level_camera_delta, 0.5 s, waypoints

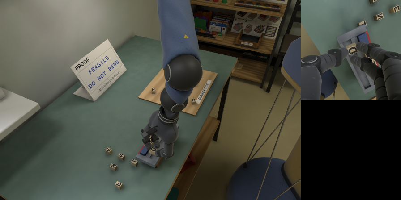R -11 690 525, -21 97 11, -55 -21 81, 9, tips 0 -16 176, 15 20 179, -15 9 175. Camera 797, -3 66 75, 100 4 0

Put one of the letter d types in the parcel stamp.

R500516496497502498491t500508497i500485495m500500500
